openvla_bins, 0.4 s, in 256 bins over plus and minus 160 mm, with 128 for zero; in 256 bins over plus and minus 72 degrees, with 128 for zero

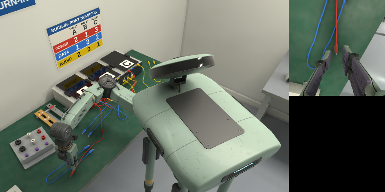R -362 336 1181, -3 75 66, 94 24 -23, 26. Base. Camera 1125, 1 -74 -67

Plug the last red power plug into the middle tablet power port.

129 138 139 128 128 128 56 128 128 128
